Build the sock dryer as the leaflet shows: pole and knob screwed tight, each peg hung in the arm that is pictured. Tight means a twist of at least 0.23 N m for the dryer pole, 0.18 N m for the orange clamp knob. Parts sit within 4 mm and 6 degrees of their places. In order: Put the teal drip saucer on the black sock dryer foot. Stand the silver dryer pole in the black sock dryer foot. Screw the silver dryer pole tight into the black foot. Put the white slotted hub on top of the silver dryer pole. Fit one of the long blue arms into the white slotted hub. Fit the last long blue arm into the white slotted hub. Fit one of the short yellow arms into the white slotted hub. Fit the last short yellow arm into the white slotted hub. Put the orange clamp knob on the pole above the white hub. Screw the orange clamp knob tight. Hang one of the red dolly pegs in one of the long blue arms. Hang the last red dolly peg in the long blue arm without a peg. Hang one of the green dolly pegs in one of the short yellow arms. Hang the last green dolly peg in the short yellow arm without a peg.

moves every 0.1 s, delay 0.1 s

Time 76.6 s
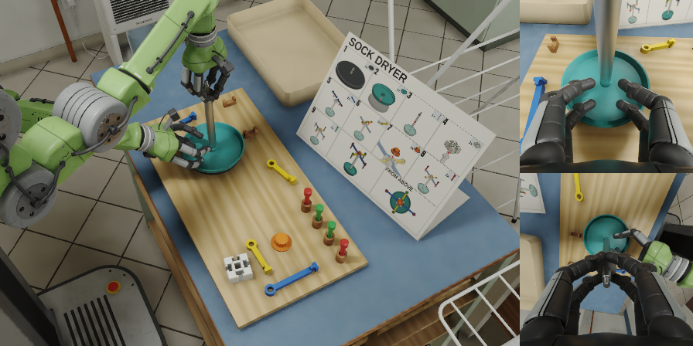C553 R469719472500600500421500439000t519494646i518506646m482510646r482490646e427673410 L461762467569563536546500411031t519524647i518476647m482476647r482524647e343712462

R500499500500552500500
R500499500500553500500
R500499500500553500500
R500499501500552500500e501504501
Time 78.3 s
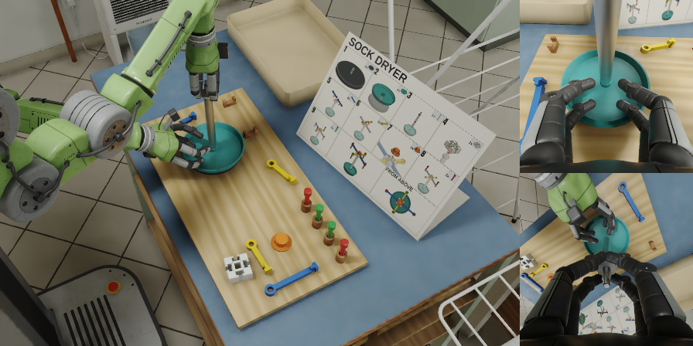C553 R469719472500600500505500600000t519494646i518505646m482510646r482491646e427680411 L461762467569563536546500411031t519524647i518476647m482476646r482524646e344711462

R501499500501531500500
R501499499500531500500e500499501
R501499500500520500500t499511495i500487493
R501499500500508500500
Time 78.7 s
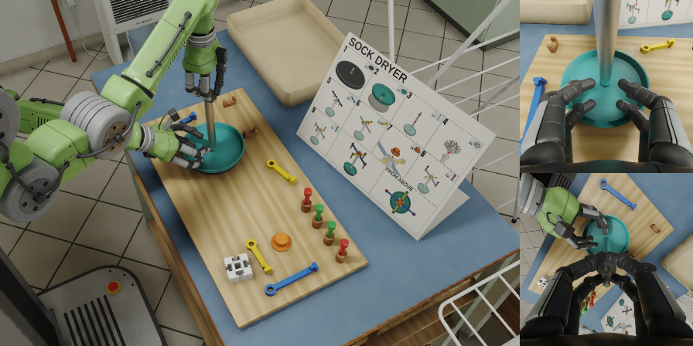C553 R469719472500600500543500590000t519494646i518505645m482510646r482493645e427680411 L461762467569563535546500411031t519524647i518476647m482475646r482524647e344711462

hold
Lm500497501r500501500
R501499500500502500500
R501499500500508500500
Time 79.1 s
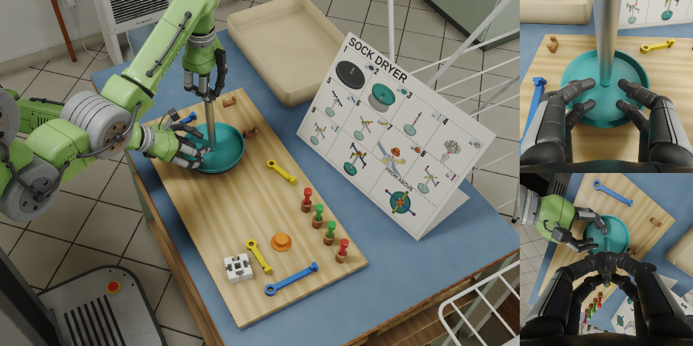C553 R469719472500600500549500587000t519493646i518505645m482510646r482493645e427680411 L461762467569563535546500411031t519524647i518476647m482475646r482524647e344711462

R501499500500514500500e500497500 Lm500498502r500501501e499501500
R501499500500511500500
hold
hold
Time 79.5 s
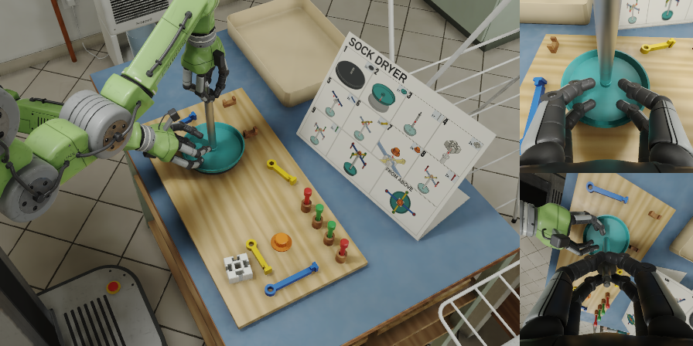C553 R469719472500600500560500580000t519493646i518505645m482510646r482493645e427679411 L461762467569563536546500411031t519524647i518476647m482476647r482524647e344711462

R501499500500496500500t500511495
R501499500500491500500t500502497i500497497m500493496r500503497
R501499500500490500500t500486500i500514501m500510500r500487501
R501497500500491500500t499475501i500526502m500522501r500476502 L497509501499499501500r500501500
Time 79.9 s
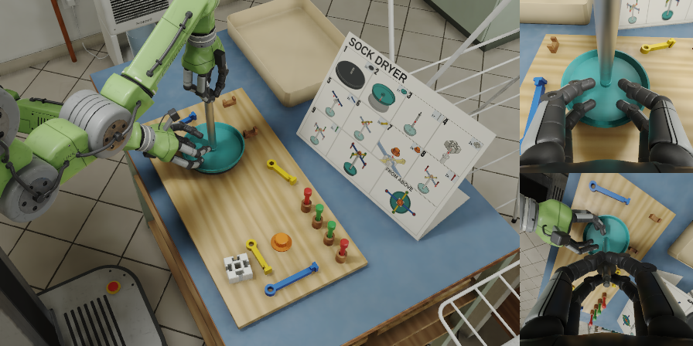C553 R469719472500600500553500585000t519492646i518506645m482509646r482492645e427679411 L461762467569563536546500411031t519524647i518476647m482476647r482524647e344711462

R501489499500494500500t499476501i500529502m500525501r500475502
R500482499t500485500r500481500 L497507500m500497501
R500475499t500495500i500508500m500507500r500492500e499476500 L494500499e499501500
R499471500r500498500 L491492498
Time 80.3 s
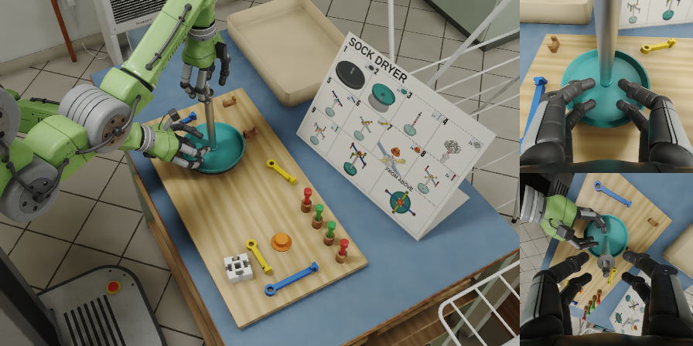C553 R469714472500600500547500588050t518467646i518533647m482533647r482467647e428676411 L461762467569563536546500411031t519524647i518476647m482476647r482524647e344711462

R499475499i500499500r500501500e499472499 L491485497e494500502
R498481499 L493483496500500500500m500501500
R498490499 L496489497m500502499r500499500
hold
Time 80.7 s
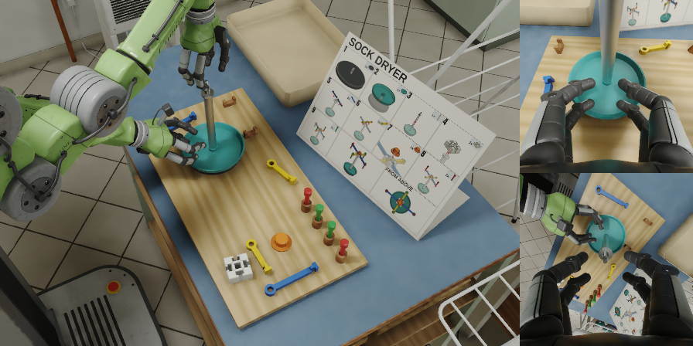C553 R469705472500600500547500588051t518467647i518533647m482533647r482467647e427665411 L458757466568564536547500411031t519524647i518476647m482474647r482524647e341711463

hold
R500500499
L499500499
hold
